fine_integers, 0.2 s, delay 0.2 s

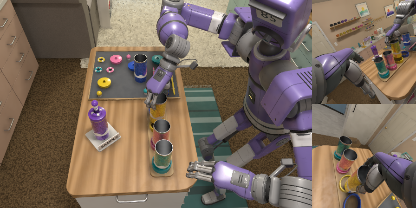R 445 -23 162, -1 0 -100, 82 57 -1, 55, tips 15 10 124, 24 79 126, 6 80 125, -10 42 56. L 382 321 222, 21 -36 -91, -80 47 -37, 96, tips 15 12 123, 21 -106 124, 4 -106 125, -13 -107 122. Base. Camera 622 542 849, -18 -62 -76, -97 23 5
44533,-2344,16243,-14482,-27822,49,5466,1489,975,12433,2395,7917,12557,614,7965,12544,-1011,4218,5596,38177,32057,22221,-14670,26842,-6723,9600,1504,1199,12309,2111,-10568,12423,399,-10622,12529,-1255,-10690,12154,0,0,0

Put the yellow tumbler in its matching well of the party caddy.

44136,-898,15903,-14362,-27912,49,3991,1617,3198,12145,2265,6703,12408,601,6832,12302,-1009,4221,5589,38186,32057,22194,-14670,26843,-6738,9600,1502,1198,12309,2111,-10564,12424,399,-10618,12530,-1256,-10691,12154,3,-19,-1
